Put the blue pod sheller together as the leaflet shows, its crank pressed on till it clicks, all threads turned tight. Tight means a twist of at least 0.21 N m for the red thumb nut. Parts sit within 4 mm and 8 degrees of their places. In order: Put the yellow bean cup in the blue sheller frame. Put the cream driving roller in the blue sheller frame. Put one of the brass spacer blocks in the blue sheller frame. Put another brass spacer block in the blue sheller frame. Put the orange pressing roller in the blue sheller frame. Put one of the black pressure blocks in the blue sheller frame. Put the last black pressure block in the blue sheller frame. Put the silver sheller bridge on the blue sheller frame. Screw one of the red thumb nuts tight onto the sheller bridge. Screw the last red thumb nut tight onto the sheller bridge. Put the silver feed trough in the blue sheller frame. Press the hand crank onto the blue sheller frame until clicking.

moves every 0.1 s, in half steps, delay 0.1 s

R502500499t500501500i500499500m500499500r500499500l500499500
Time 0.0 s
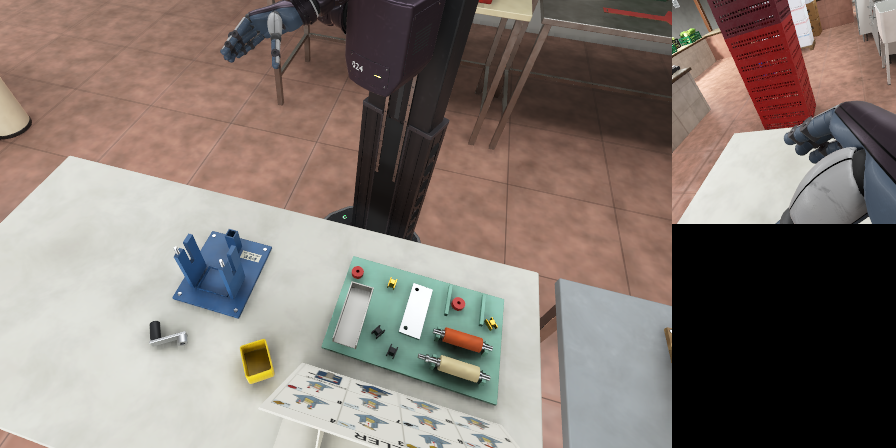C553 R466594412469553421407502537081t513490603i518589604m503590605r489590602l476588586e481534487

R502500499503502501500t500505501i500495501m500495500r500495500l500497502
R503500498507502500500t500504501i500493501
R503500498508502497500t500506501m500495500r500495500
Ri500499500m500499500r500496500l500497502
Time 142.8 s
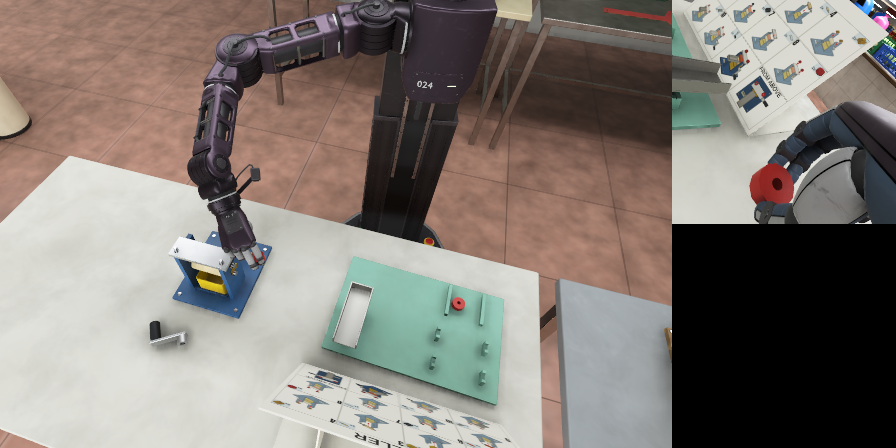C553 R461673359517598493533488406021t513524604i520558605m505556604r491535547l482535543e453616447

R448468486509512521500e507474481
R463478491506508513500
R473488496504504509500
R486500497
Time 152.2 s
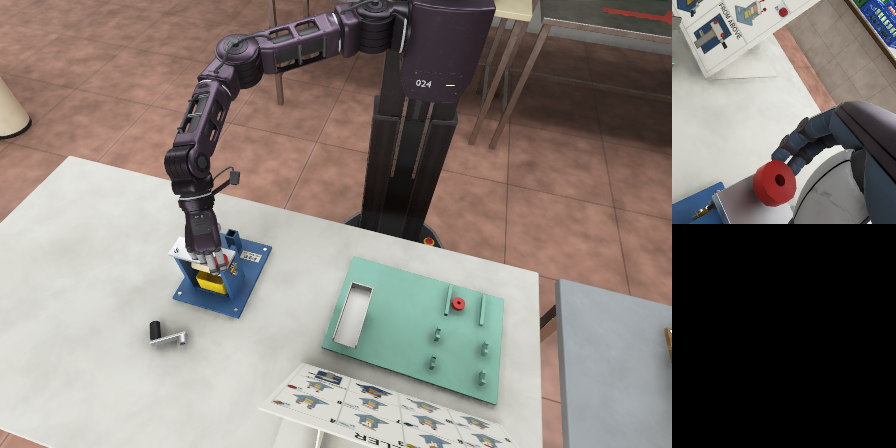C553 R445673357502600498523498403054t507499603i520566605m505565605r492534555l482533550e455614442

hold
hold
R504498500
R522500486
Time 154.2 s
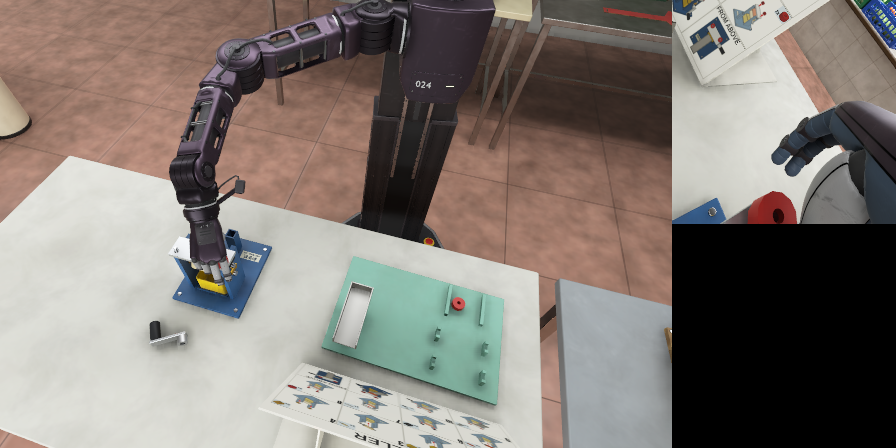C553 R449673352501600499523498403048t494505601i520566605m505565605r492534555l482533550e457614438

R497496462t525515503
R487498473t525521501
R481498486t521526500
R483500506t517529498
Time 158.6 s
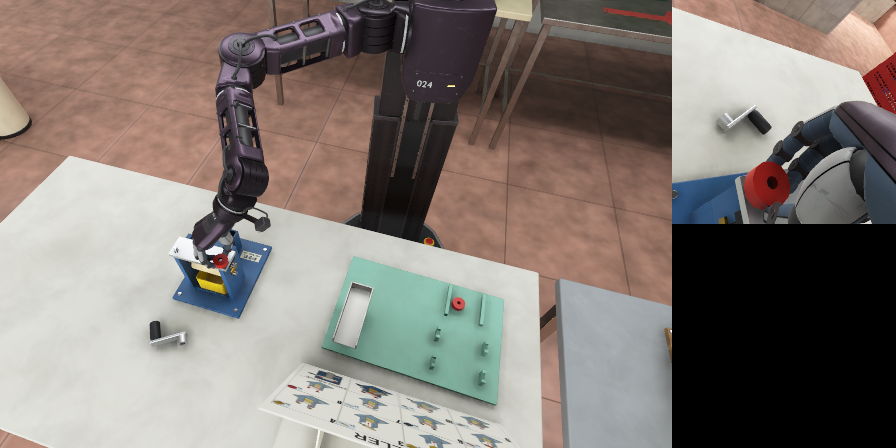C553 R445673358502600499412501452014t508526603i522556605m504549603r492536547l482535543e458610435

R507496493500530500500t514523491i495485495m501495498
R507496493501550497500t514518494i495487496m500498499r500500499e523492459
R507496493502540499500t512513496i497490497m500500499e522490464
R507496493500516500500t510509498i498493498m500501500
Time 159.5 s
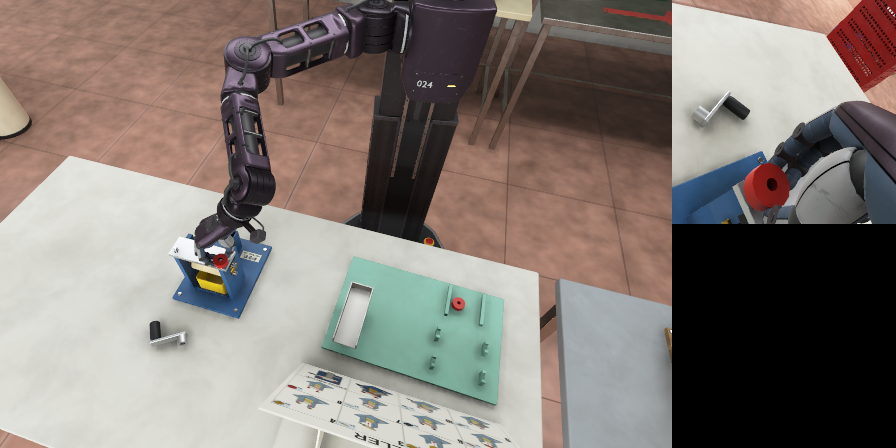C553 R445673358501600498403501476017t507524604i520556605m505552604r491536547l482535543e461609429

R506494494t501497500i500504500m500504500
Rt502495500i500506500m500506500
R506494498t506489500i500510500m500513501r500499503l500500502
Rt508489500i500506500m500514501l500499502
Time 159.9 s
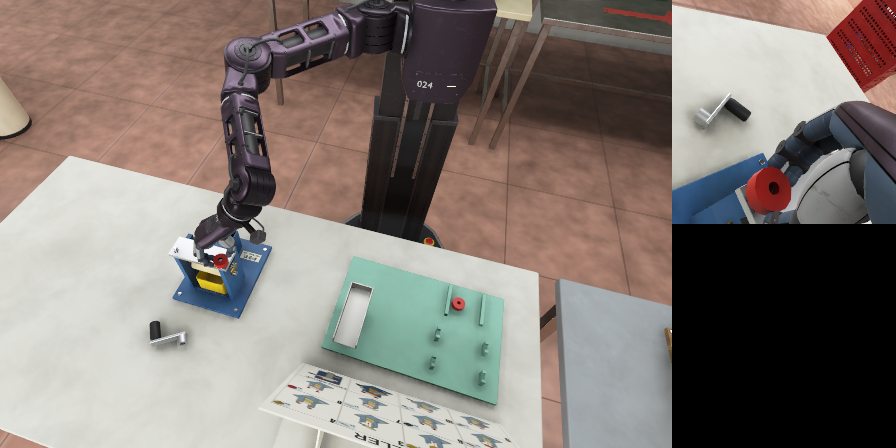C553 R446672357501600498403501476025t505520604i520559606m505556604r491536547l482535543e461609429

Rt505494501m500508501r500498506l501498505
R499498503t503499500m500502500l500499503
Rr500500503
Rr500500502l500500501
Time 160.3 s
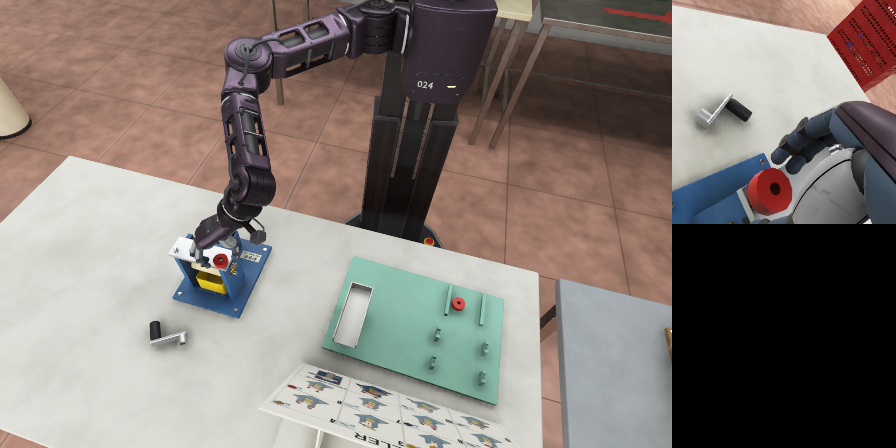C553 R446672357502600498403501477042t512512604i520565606m505567605r491534552l482533547e461609429

R504498502500496500500t500501500m500499500r500500502l500500501
R504498502500472500500
R503500501500444500500l500500501
R501500502498430501500r500500501l501500501
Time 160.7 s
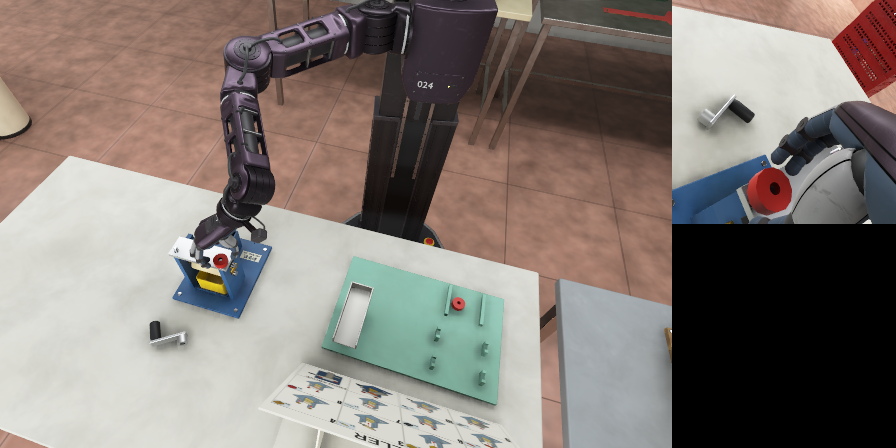C553 R446672357502600499405501469040t513513604i520565606m505566605r491534555l482533548e460609431

R502500503499430503500l501500501
R504500502498430501500l501500501
R503500501498428501500l500500501e483492532
R503500501498428501500
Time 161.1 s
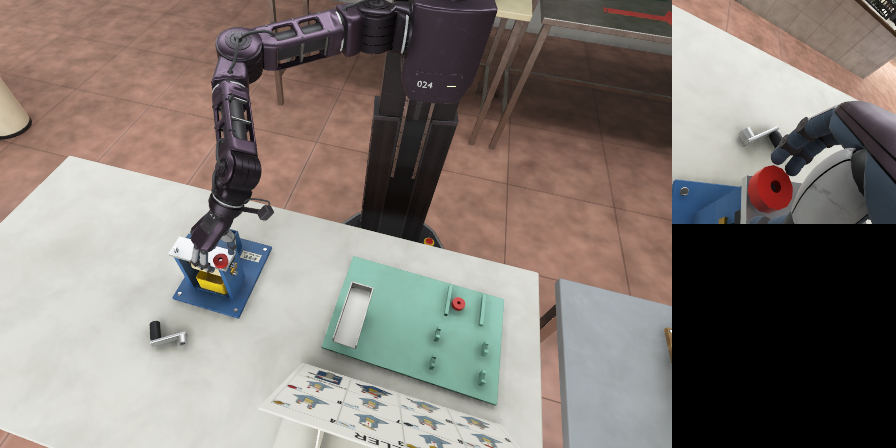C553 R446672357501600499433500426040t512513604i520565606m505566605r492534555l482533549e455609440

R501498502498428501500
R502500503500430500500
R501500502498428501500
R502500499498428501500
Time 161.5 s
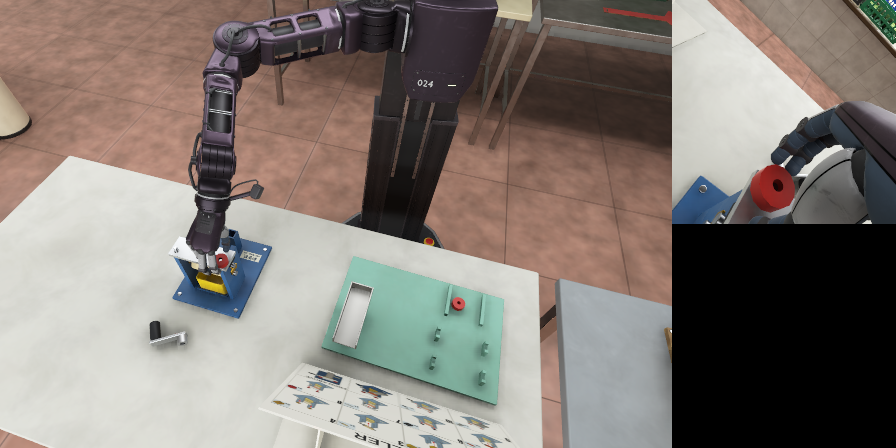C553 R446672357502600500478500402040t512513604i520565606m505566605r492534556l482533550e454609444

R503500501497434499500
R506498501497456499500
R506498501
hold
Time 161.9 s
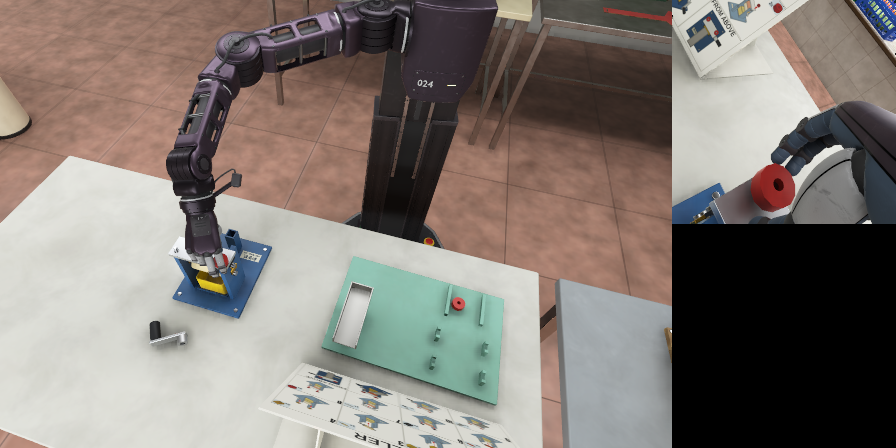C553 R446673357502600499522498402040t512513604i520565606m505566605r492534556l482533550e455613442

hold
hold
hold
R501498502500504500500t500512500i500488500m500489500
R500498500500508500500
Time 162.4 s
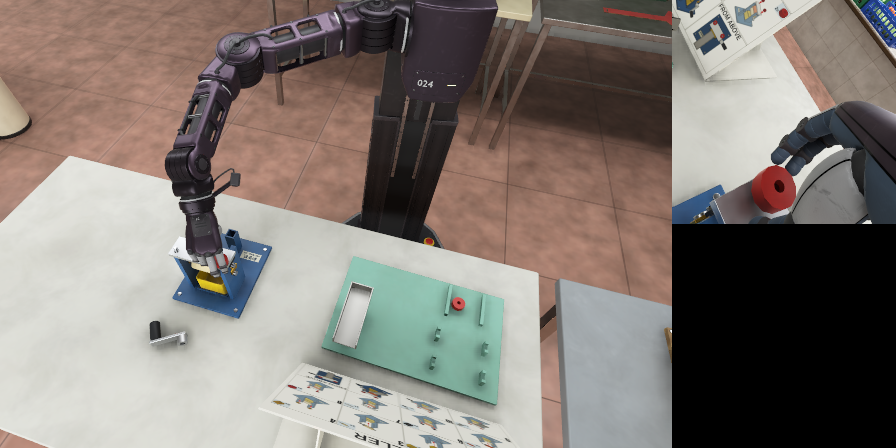C553 R446673357502600498523498403039t512513604i520565606m505565605r492534556l482533550e455613441

R501498502500514500500t500508500i500494499m500492500
R502498503500520500500t501509498i499495498m500497499r500500499
R502498503501532502500t503525490i498487495m500491495r500500498l501500498
R502500503503546501500t504529488i498484495m500488494e495478508
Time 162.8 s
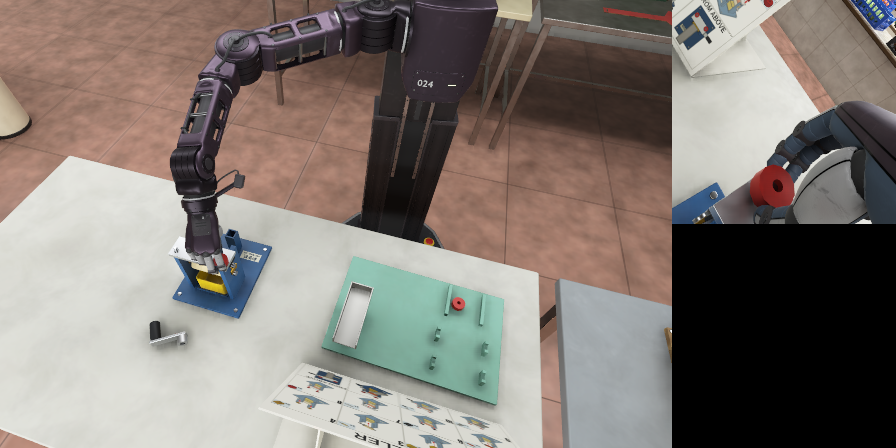C553 R446673357502600499511498401022t512522604i520558605m505557605r492534555l482533550e454612443

R503498501502556499500t505527489r500500497
R503498501501564497500t508529487i497483494m499485494l500500498
R501498502499570498500t511533483i496482493m498483492r500500498
R499498503500572500500t514536480i495481492m498481491r500500498l500500498
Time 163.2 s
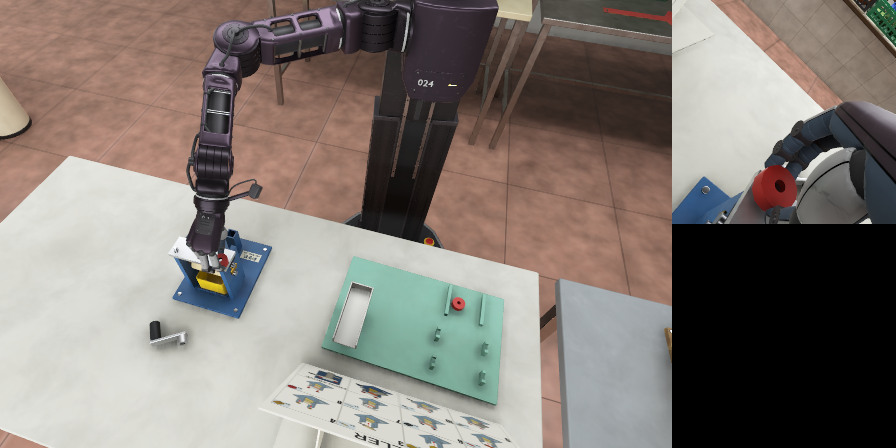C553 R446673357502600499470500405019t505525603i522555605m506557604r492534552l482533547e454608444

R499496503500572500500t516534482i495482493r500500498l500501498
R497496502502568499500t517532483i496483493m500482491r500500498
R495496503502546499500t519531484i497483494m500483492r500500498l500501498
R496496505t520530486i497486495m500484493r500501498
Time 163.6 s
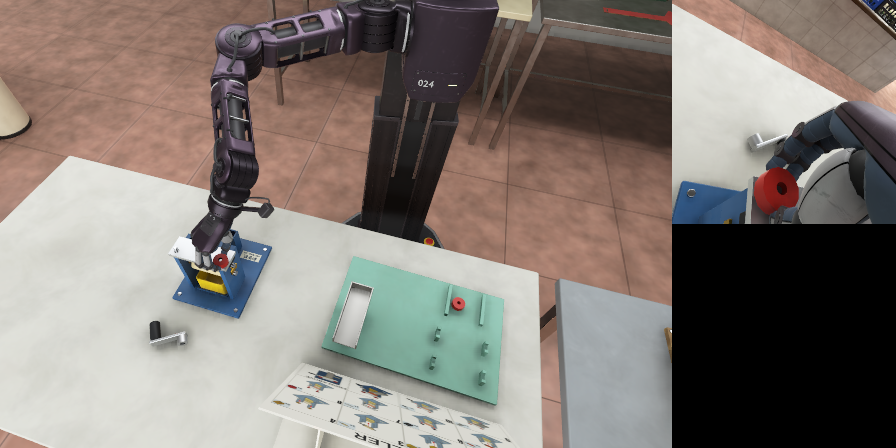C553 R446673356502600498431500428018t502525602i521554604m506557604r492534550l482534545e456608440

Rt522528487i497488496m498485494l500501498
Rt523527488i497489496m498486494r500501499
Rt515521493i498491497m498490496
Rt505507499i499497499m500496499l500500501
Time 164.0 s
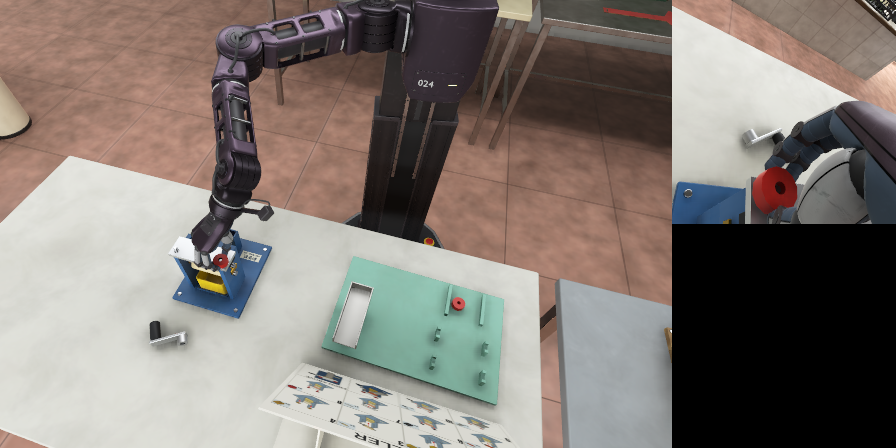C553 R446673357502600498428500430019t504525603i522555605m505556604r492535548l482535543e456608439

R499494503t497499500i499500500m501502501r500499501
R499496503t498497500i499502500m501504501
Rt499495499i499504500m501506500
Rt505487500i500511500m501512500r500500502l500500501
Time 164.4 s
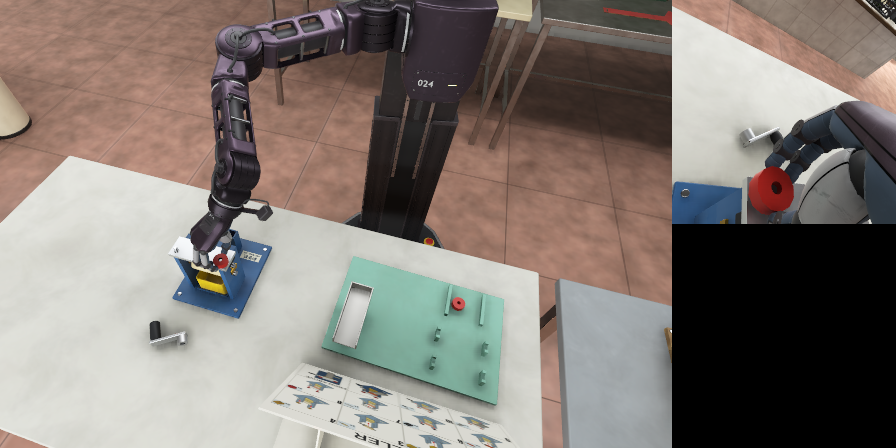C553 R446672357502600498428500431023t502522603i522557605m505558605r492534549l481535544e456608439

R504494502t507489501i498512500m500507500r500500502l501498503
R504480500t508493501i498507500r500501504l500499503
R507468500t506498501i498501500r500500503
R525472503500498500500r500500503l500500501e501480502
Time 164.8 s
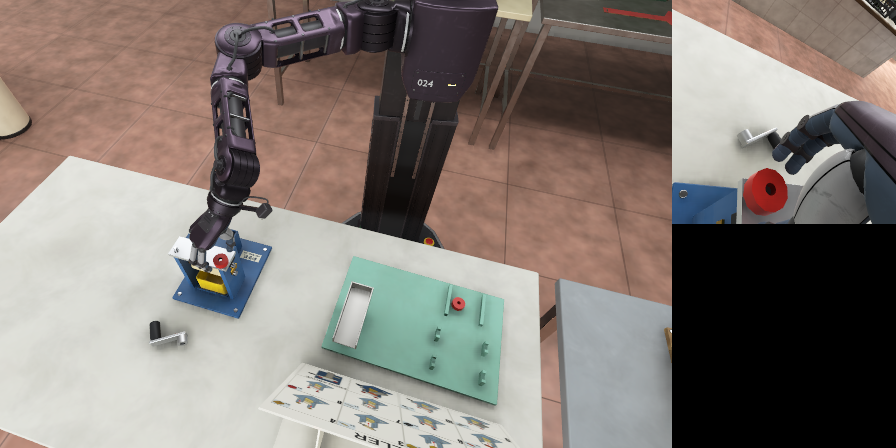C553 R446670357502600499427501431043t510512604i520568605m505567605r492534552l482534547e456607439

R550482501500496500500i500499500r500500503l501499503
R579500497501494502500
R602520496501490502500l500500501
R612530497500488500500l500500501e517506468
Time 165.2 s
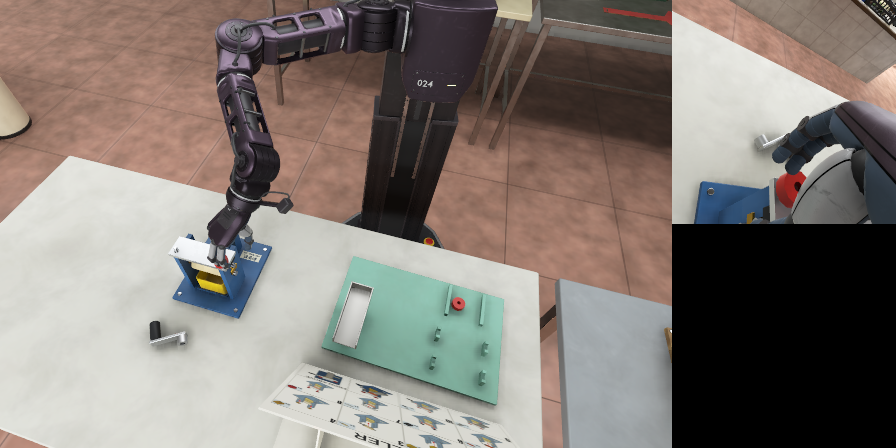C553 R458668356501600499430500429043t512511604i520567605m505567605r492534555l482533550e457604438

R618530495500486500500e523504459
R617530496500486500500e529504453
R617530496500484500500
R617530496500482500500
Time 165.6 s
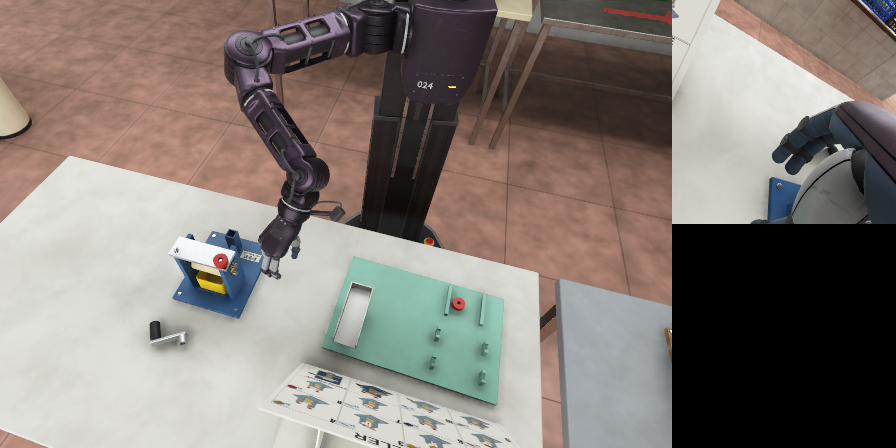C553 R482675355501600499437500422043t512511604i520567605m505567605r492534556l482533550e461606429

R619530497500482500500
R618530498500482500500e550514444
R617530496500482500500
R617530496501482502500
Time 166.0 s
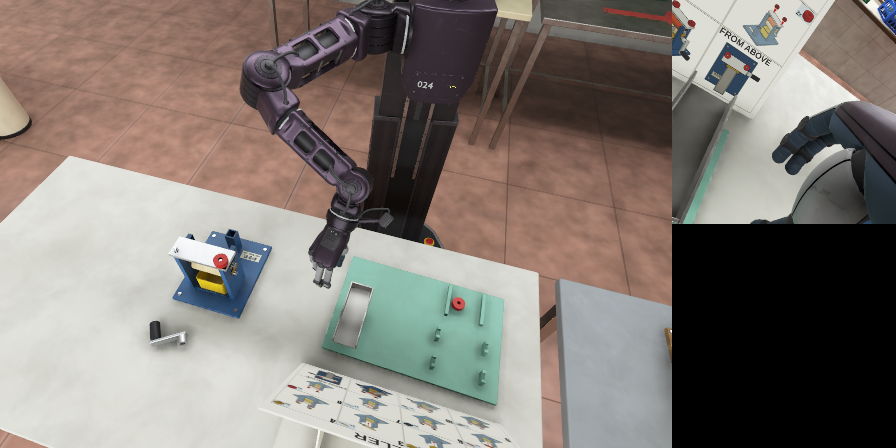C553 R507681354501600499448500415043t512511604i520567605m505567605r492534556l482533550e471609417

R618532498501480502500
R618530498500480500500e571524452
R617528496500482500500e578524455
R617528496500484500500e581526460
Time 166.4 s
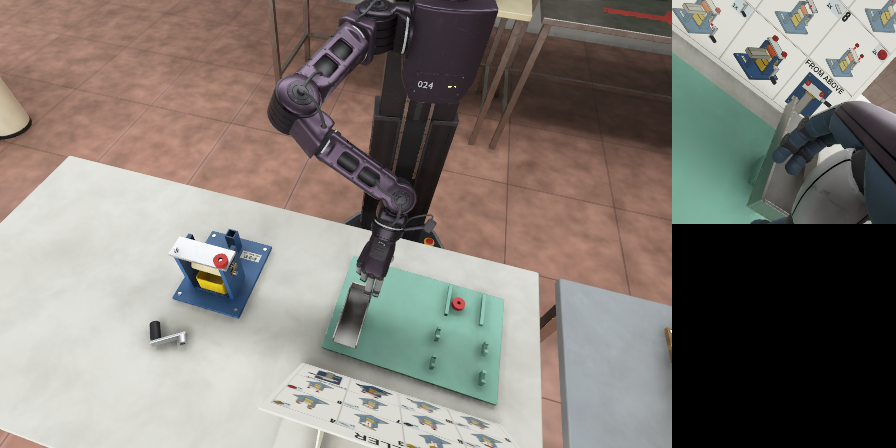C553 R531688353500600500461500408043t512511604i520567605m505567605r492534556l482533550e485614406

R615530497500484500500e583526466
R617530496500484500500e589530471
R617530496500486500500e593532478
R610528498499488498500e590530485
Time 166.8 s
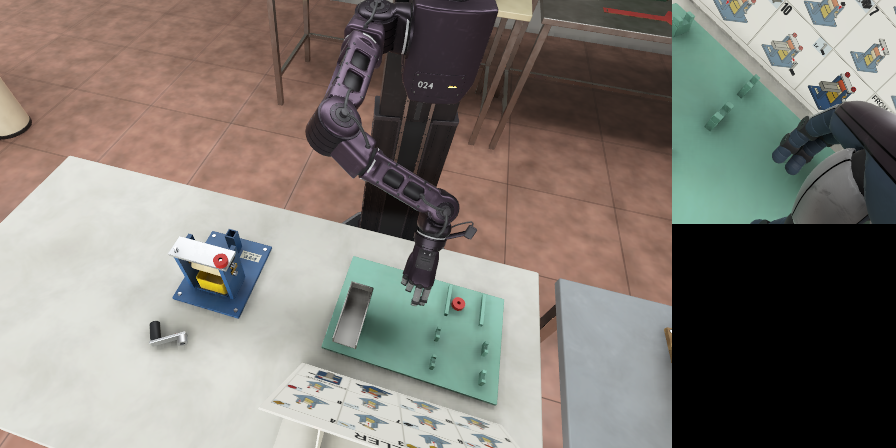C553 R555695351500600501471500404043t512511604i520567605m505567605r492534556l482533550e503620398

R602526499497490499500
R584526501498492501500
R567522500500494500500
R536514501
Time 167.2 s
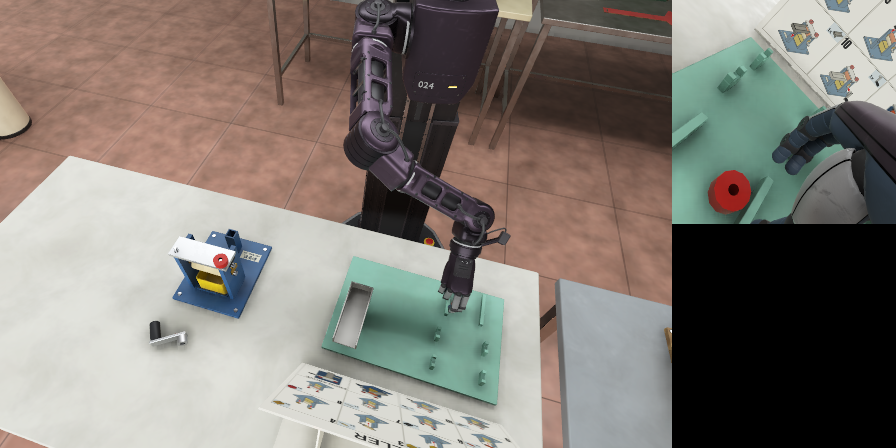C553 R575701351500600500478500403043t512511604i520567605m505567605r492534556l482533550e521627396

R513506501
hold
hold
hold
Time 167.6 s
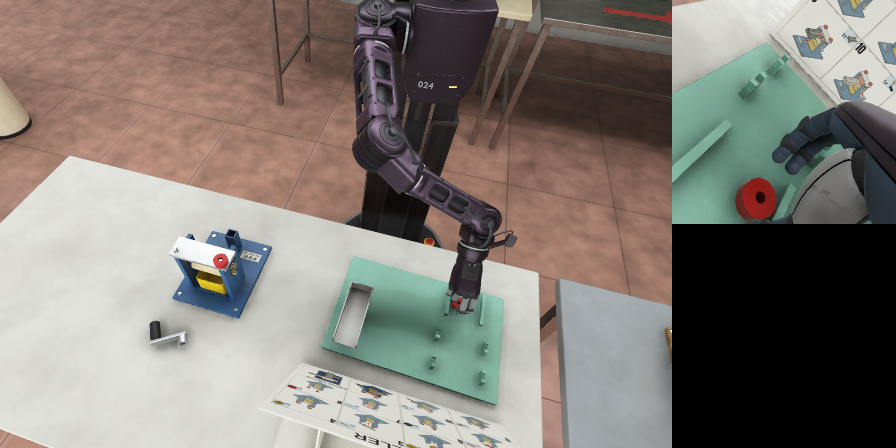C553 R578702350500600500478500402043t512511604i520567605m505567605r492534556l482533550e526629396

hold
R501508502
R498518501498500501500
R499526503
R501528502
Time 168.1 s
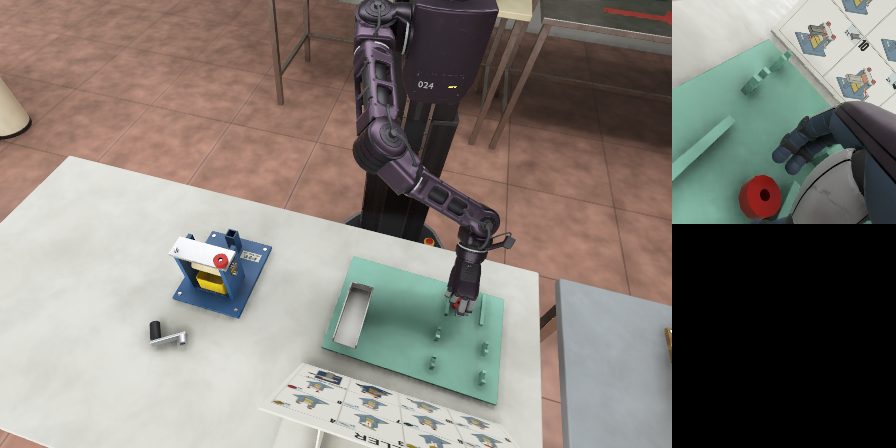C553 R578705350500600500478500402043t512511604i520567605m505567605r492534556l482533550e526630397

R501518502
hold
hold
hold
Rt501512500i500488500m500489500
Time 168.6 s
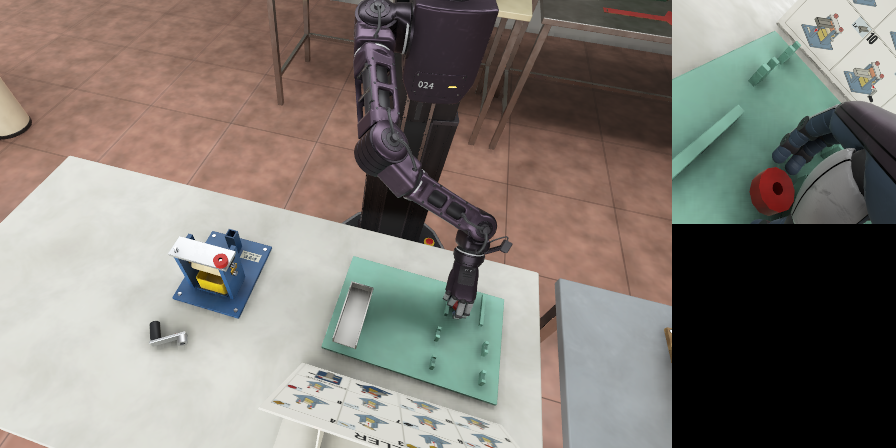C553 R578708350500600500478500402043t512511604i520567605m505567605r492534556l482533550e527633398

hold
Rt500512500i500489500m500489500
R501502502t500502500i500499500m500499500
Rt501508498i499497499m500498499r500500498l500500498
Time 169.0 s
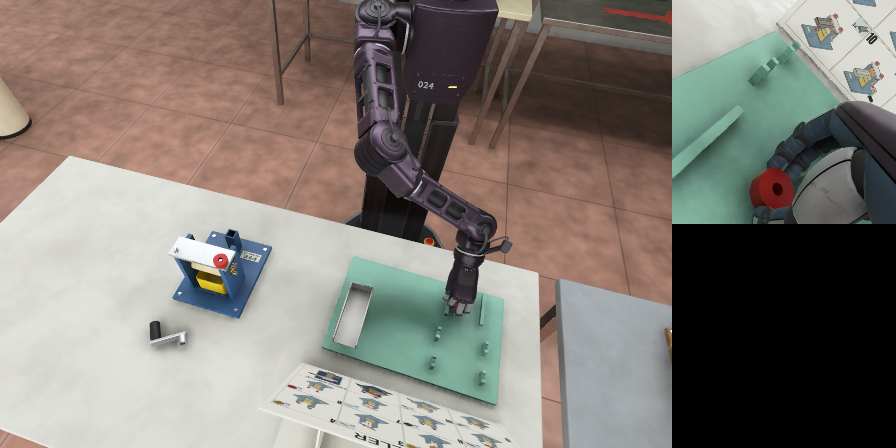C553 R578708350500600500478500402024t512520605i520557606m505557605r492534556l482533550e527633398

R501500502t502516495i499494498m500495497
Rt502520493i499491497m499492496r500500497l501500498
Rt502518494l501501498
Rt501519494i498488497m499489497r500500498
